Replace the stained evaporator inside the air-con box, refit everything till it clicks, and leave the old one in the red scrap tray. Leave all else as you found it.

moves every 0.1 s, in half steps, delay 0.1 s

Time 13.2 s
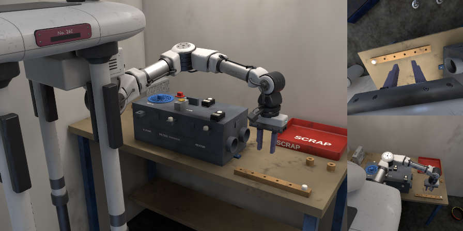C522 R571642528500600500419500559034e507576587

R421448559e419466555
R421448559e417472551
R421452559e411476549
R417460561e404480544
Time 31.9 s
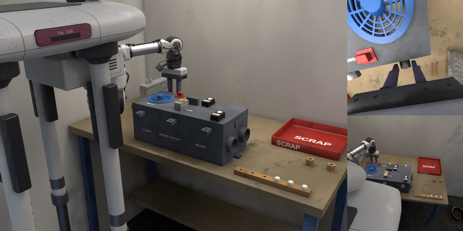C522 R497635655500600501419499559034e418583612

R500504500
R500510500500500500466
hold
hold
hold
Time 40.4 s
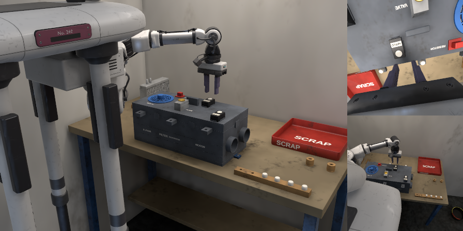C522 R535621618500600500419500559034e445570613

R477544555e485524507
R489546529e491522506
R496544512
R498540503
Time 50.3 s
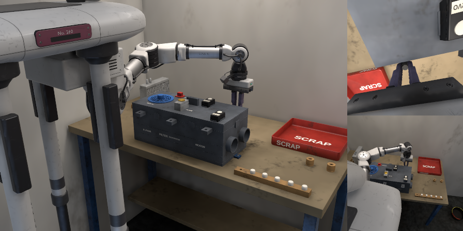C522 R561636607500600501419500559016e471579611

R500440497e500468493
R498444489e501466491
R496458465e500472493
R493472438e502480494
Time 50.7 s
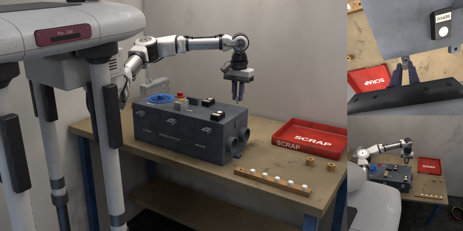C522 R561624606500600501419500559016e471573609

R492486413e504486495
R489496396e507486493
R487502387e514486491
R487506387e520490490
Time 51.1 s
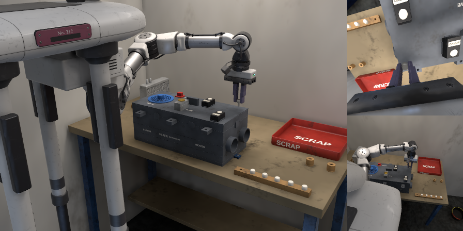C522 R560622586500600501419500559016e472570608

R489518391e525496489
R489534396
R490554404
R490566411
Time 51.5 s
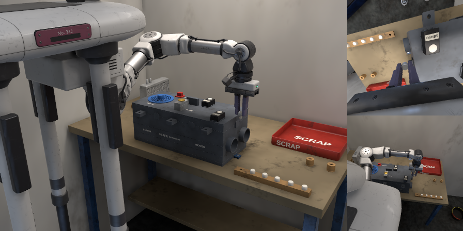C522 R558627563500600501419500559016e477569606

R492574415e542524486
R491574420e544524483
R492572433e542528483
R495570449e534530487
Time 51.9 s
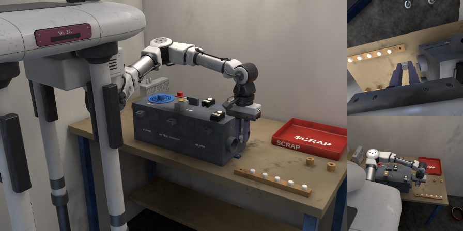C522 R556645544500600501419500559016e489575602

R497568473e522532494
R498568489e514534498
R500560497
R500550500
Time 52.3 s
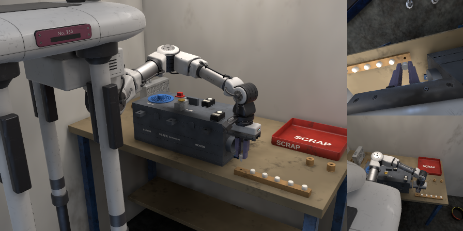C522 R556658540500600500419500559016e492581601

R500528500
hold
R500500500
hold
hold
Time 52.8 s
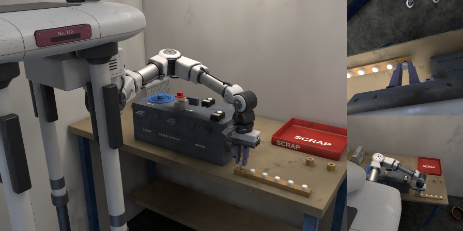C522 R556663540500600500419500559016e493585601

R500508500
R500518500
R500522500
R500522500
R500514500
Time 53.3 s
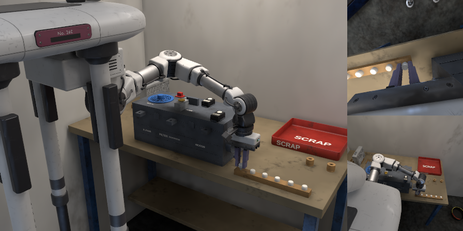C522 R556666540500600500419500559016e493586601

hold
hold
R500500500500500500518
hold
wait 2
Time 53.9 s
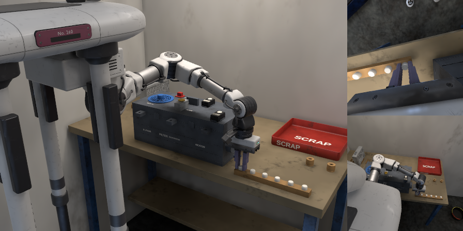C522 R556668540500600500419500559016e493587601

hold
hold
R500496500
R500476500e498480499
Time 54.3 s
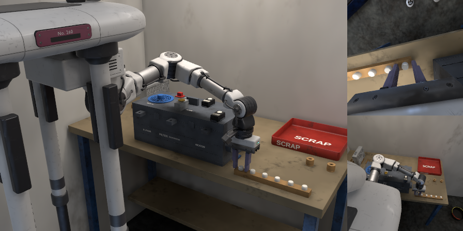C522 R556668540500600500419500559034e494587601

R500454500
R500442500
R500440500
R499438502e491466499
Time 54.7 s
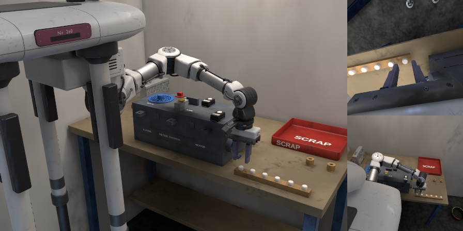C522 R556658540501600500419500559034e492583601

R495436506500502500497e483464503
R491428516500518500500e475466507
R485420528500534500500e467470511
R480414538500546500500e456470517
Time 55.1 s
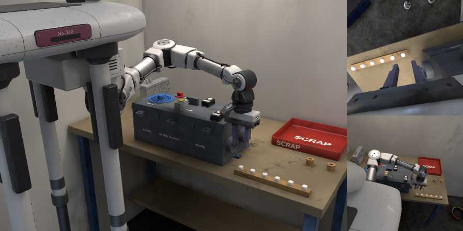C522 R554643542501600500425500566032e489575602

R476412544499552502500e450472518
R470418552499550502500e444478519
R467428560500546500500e440486521
R464452568500546500500e435500525
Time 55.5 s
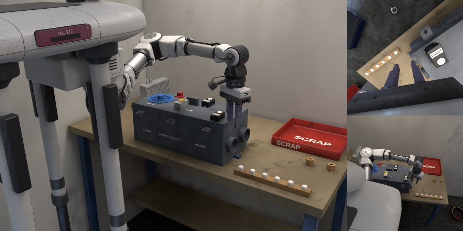C522 R548625552501600500453500588031e478570606

R459472574502546501500e434512526
R453486582502548501500e426522528
R449490591500552500500e417528526
R447494597499554502500e415532522
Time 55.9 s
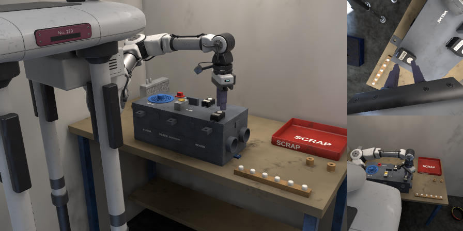C522 R539619569501600500486500599031e463572611

R447494597499554502500e412512513
R447492595500554500500e410496505
R445492596502554501500e416498501
R447494595502554501500e423488494
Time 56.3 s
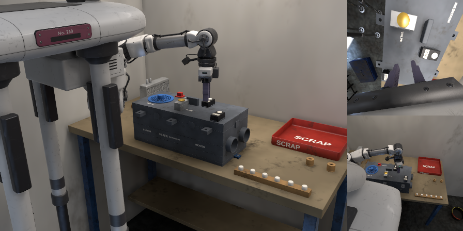C522 R526617589501600500526500597031e443575614

R451496588500552500500e431492493
R464504568500540500500e454506496
R477516542500526500500
R489532522
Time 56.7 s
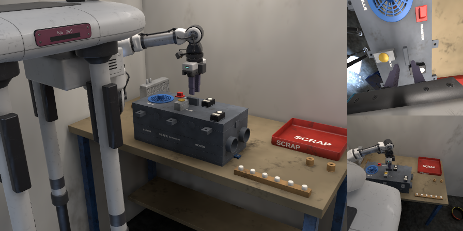C522 R517617606500600500556500583031e429575613

R495542511502504501500
R498544503
R500540500
R500524500
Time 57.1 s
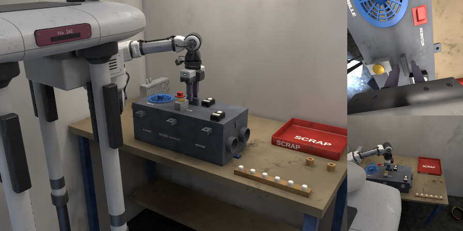C522 R516626608500600500559500581031e427580614

R500508500
hold
hold
R501504498500500497500
R501510498500502497469
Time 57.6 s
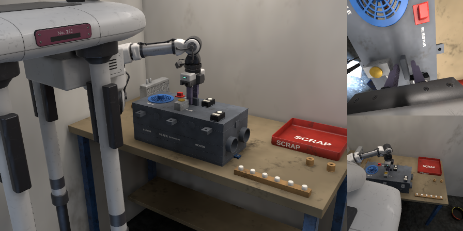C522 R516628608500600500559500581031e427582614

R500508500e496500499
hold
hold
hold
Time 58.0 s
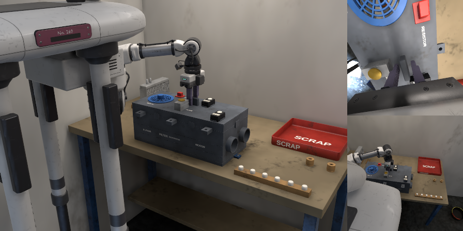C522 R516629608501600500559499580025e426582614

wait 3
R502498501
R502482501
R500462500
R500446500
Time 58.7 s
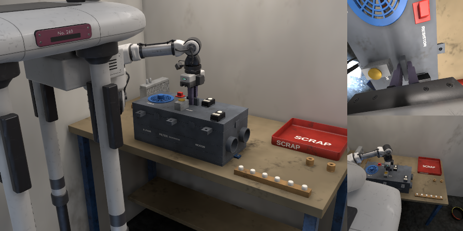C522 R516629608501600500559500580014e426582614

R500444500
R503440502e506466495
R508444506
R522456518
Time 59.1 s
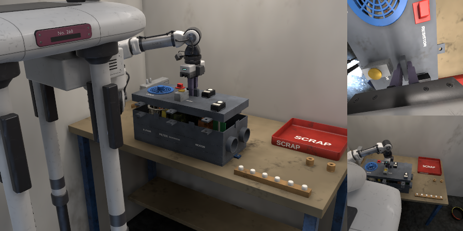C522 R516618608501600500559499580014e427577613

R537472534
R557484554500498500500e556492504
R573494567e569494503
R579500572e580498501
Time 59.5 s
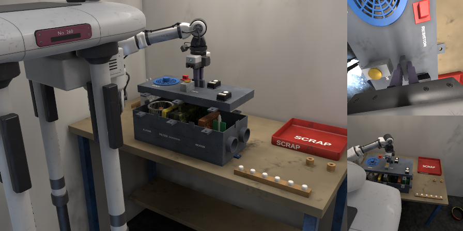C522 R524612615501600500559499581014e436574613

R581502573e590504498
R581502573e592502492
R579502574e597500486
R579502574e604502479
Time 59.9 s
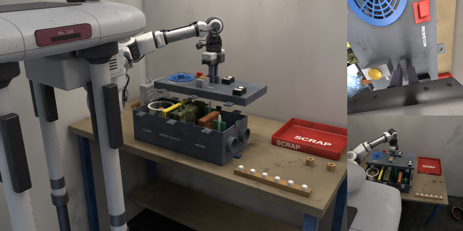C522 R541613631501600500559500581014e454575613

R581510573e615508470
R574530565e612516465
R562552554e598528462
R537576534e560540482
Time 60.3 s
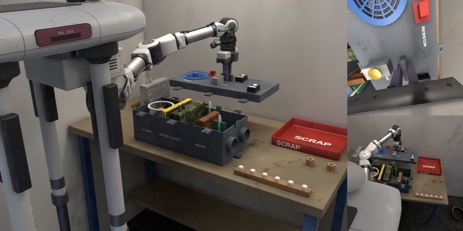C522 R557617647501600500559500581014e477577608

R516596516e520548500
R501604506e496552512
R497606500e492552511
R498604499499500502500e496554505
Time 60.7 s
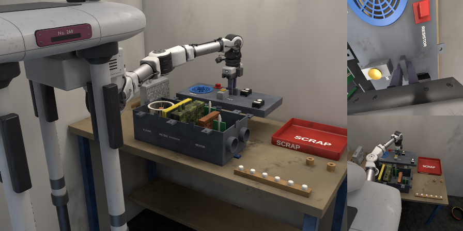C522 R562637652501600501559499581014e484587607

R500596497e500546500
R500576497e504536498
R498552499e502530497
R498530499e502520497
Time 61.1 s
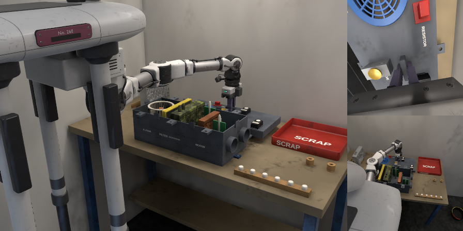C522 R562659652500600501559499581014e483597607

R500518497e502510497
R498508499e501502498
Re501502498
hold
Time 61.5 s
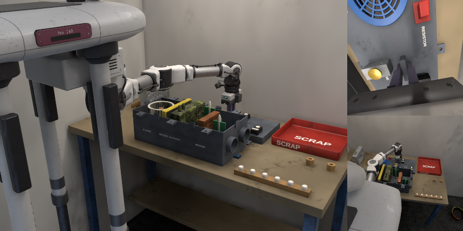C522 R562664652501600500559499581014e484600607

hold
R498502499500500500518
hold
hold
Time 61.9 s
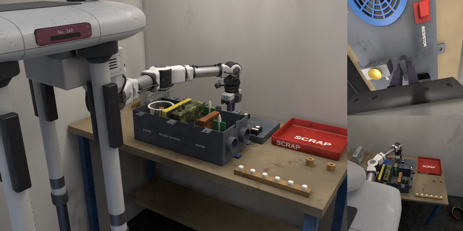C522 R562664652501600500559499581014e483601607

hold
R500502500
hold
R500496500
R500476500
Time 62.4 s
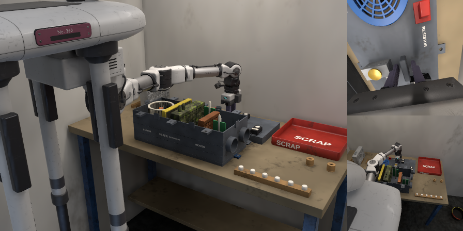C522 R562664652501600500559499581032e483601607

R500456500
R497442498e495464506
R495440494500498500524
R487446488501488496500
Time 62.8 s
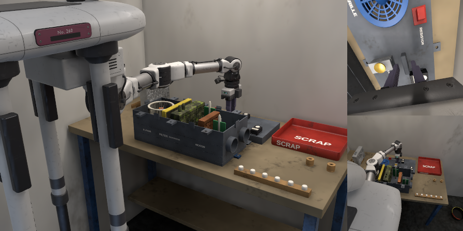C522 R562657652501600500559499581032e483597608

R478454479501476491500
R462454468502462487500
R451450455500452483500
R445448450501448481500e384478525
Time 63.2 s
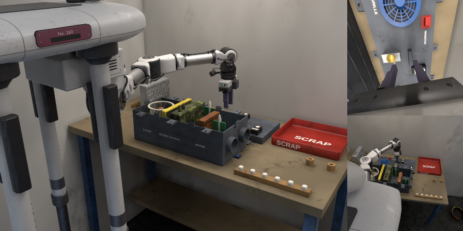C522 R557646647507600503544495590051e469592613

R445446450502448480500e388474515
R445446450502448480500e398478508
R443446452500448480500e408476501
R445446453500448480500
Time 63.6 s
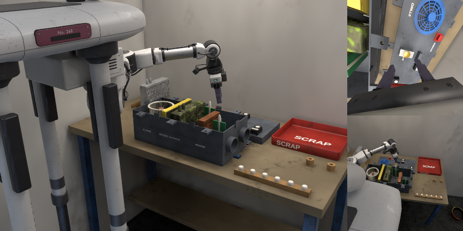C522 R545634636519598510506488599056e446587616

R447450454501448481500
R450456457501450481500
R449466458500452483500
R439480451500452483500e433484484
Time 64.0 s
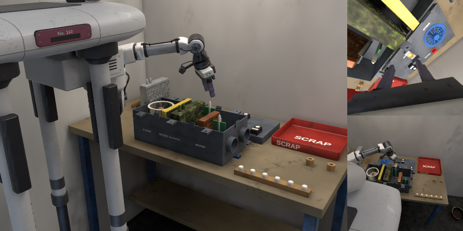C522 R534624626528594521467489594056e429582614

R430492443503450482500e428486480
R429502441503448482500e435494480
R436510449501450481500e444502482
R451518462501460486500e462506488
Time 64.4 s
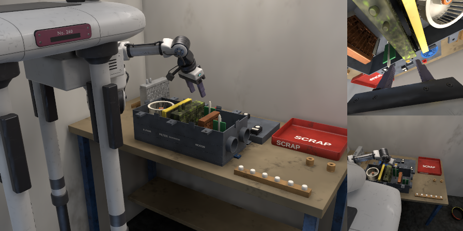C522 R520621614530589534435494575056e414580610

R467522474500472490500e479506492
R482530484499484494500e488508496
R491534491e493514500
R495524496
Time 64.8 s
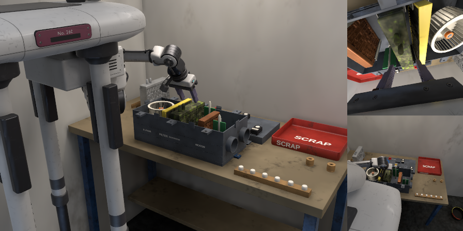C522 R512626608530586541419500559056e408581608

hold
hold
hold
R502516501
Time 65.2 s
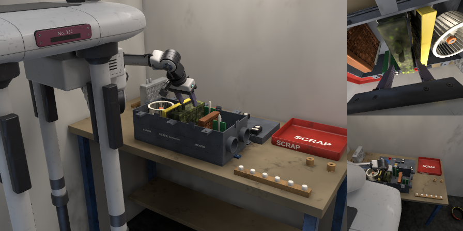C522 R512629607530586541419500559056e408583608

R502534501
R500540500
R500534500502502501500
R500520500
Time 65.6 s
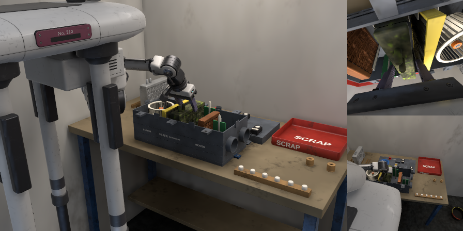C522 R512636608530586541419500559056e408586608

hold
hold
R500500500500500500460
R500500500500500500460
R500500500500500500460
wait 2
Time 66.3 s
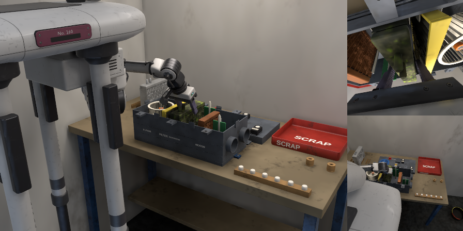C522 R512637608530586541420499560056e408587609

R500500500500500500490
R500496500500500500490
R500474500500500500490
R500446500e498468496
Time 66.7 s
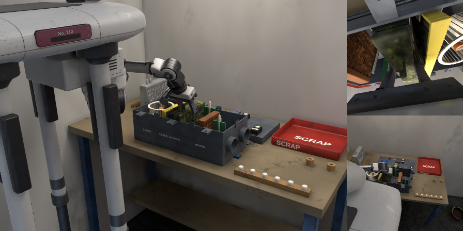C522 R512637608530586541420499560046e408587609

R500420500e497454493
R498408499e500456493
R500408500e502462494
R500410500e503460492
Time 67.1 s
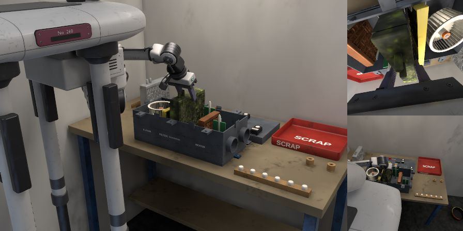C522 R512618607529587540420499560046e408578607

R500412500e501460491
R500412500501500498500e507460490
R506412499e513460492
R516416502e524458495
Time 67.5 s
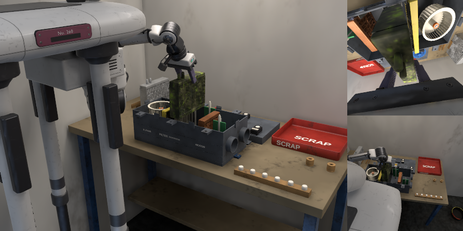C522 R512602607529587540420500560046e409571606

R550434502e555458505
R582456502e585460512
R604478503e599464512
R608490504e610492518
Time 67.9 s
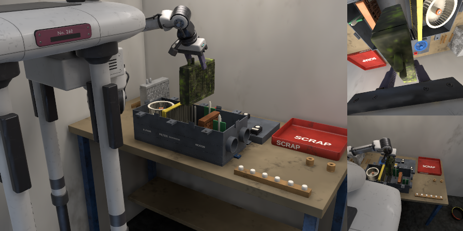C522 R525591608529587540420500560046e420563607

R609498502e618514518
R610504501
R609510502500498500500
R609514502
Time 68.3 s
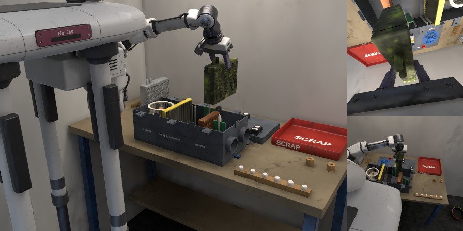C522 R548591610530587540420500559046e444563610

R606520503e598506487
R606524503e594508482
R606524503e594512476
R606524503501500498500e594516472
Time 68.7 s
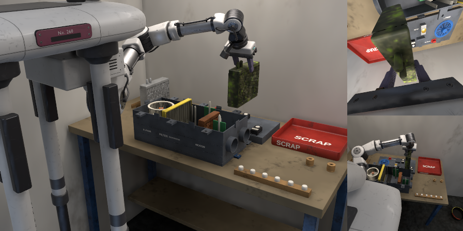C522 R571596611529587541419500559046e466564608

R605526502e593520466
R604530503e592522461
R599540502e590530457
R596548503e586534453
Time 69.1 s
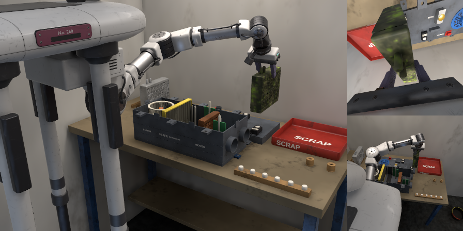C522 R597604612529587541419500558046e491570599

R592556502e582538448
R589558503e583540439
R585560502e582542431
R580556501501498498500e577542420
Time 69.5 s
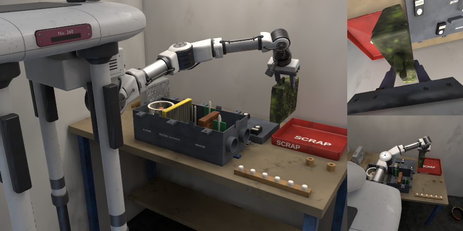C522 R614615613529587540419500559046e505576590

R559546500e559534432
R534536500e537524452
R513518502e519512477
R503504502e506504492
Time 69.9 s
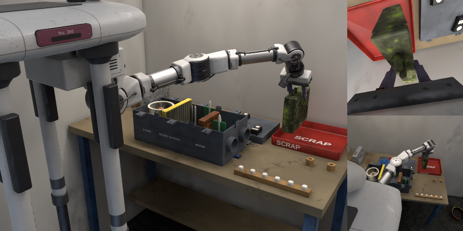C522 R625625613529586541418500558046e518584576

Re500498500
hold
R498498499
R498520499
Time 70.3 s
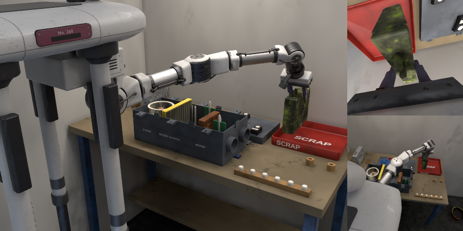C522 R625626614529586541418500558046e519584575

R500542500
R500550500
R500542497
R497532498
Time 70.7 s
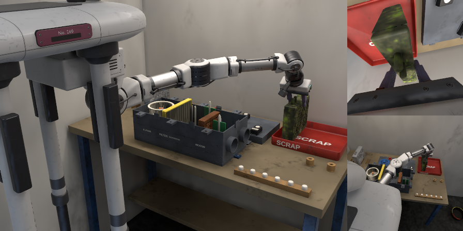C522 R625635614529586541418500558046e519588576

R498522499
R498510499
R498500499
hold
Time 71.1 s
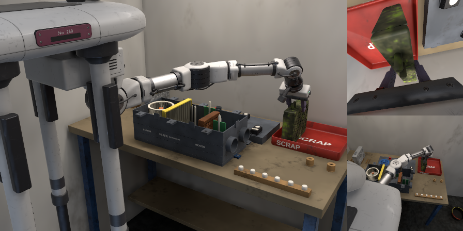C522 R625639614529586541418500558046e518591577

hold
R500504500500500500516
hold
hold
hold
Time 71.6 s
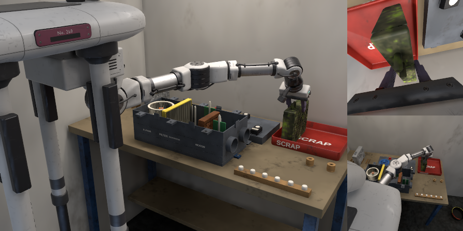C522 R625640614529586541419500558054e519591577

hold
hold
R500488500
R500466500
R494450505500500500508
